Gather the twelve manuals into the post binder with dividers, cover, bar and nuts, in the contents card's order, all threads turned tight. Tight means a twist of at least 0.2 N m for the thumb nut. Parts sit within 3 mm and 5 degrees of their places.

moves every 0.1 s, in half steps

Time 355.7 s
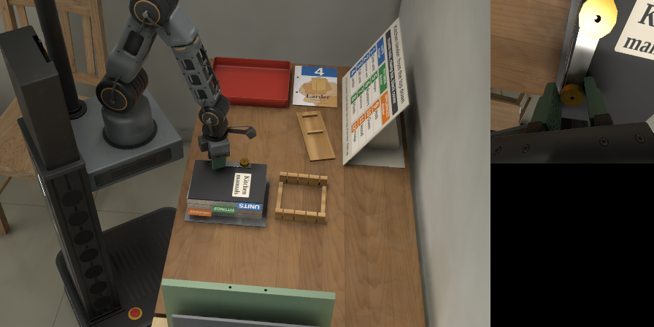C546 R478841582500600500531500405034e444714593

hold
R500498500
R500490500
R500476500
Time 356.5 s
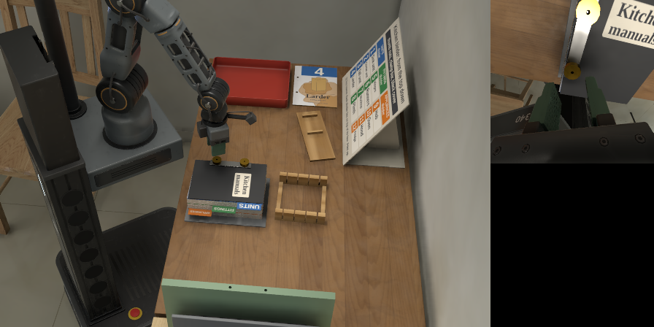C546 R478825582501600500531500405034e429709597

R502444501
R500464500
R500484500
hold
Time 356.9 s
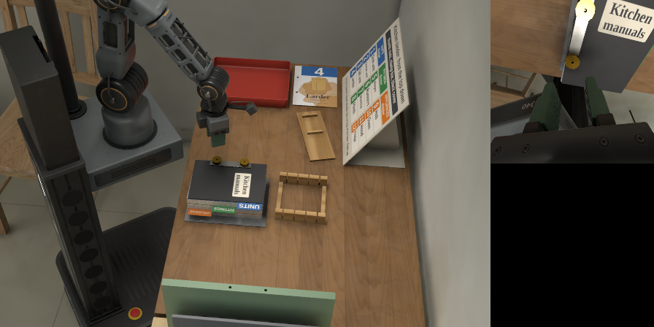C546 R478818583501600500531500405034e421708600

R500500500
hold
hold
hold
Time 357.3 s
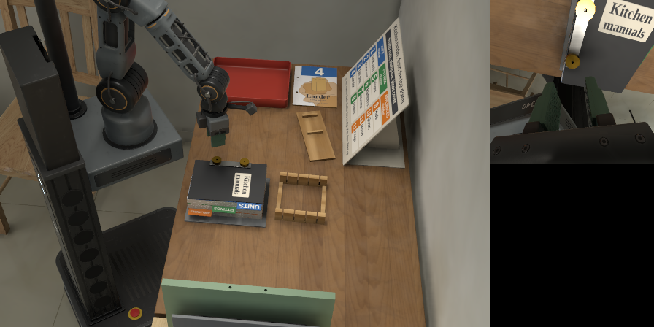C546 R478818582500600500531500405034e421708600

hold
hold
hold
hold
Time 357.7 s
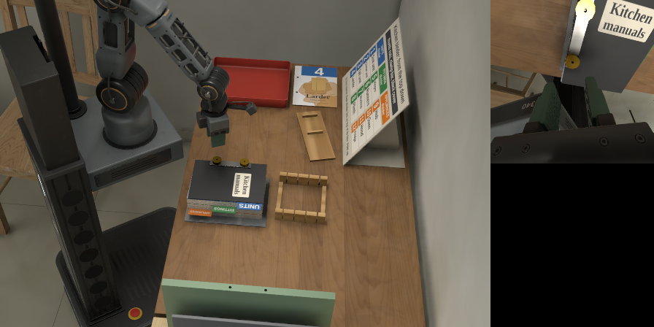C546 R478818582500600500531500405034e421708600

done
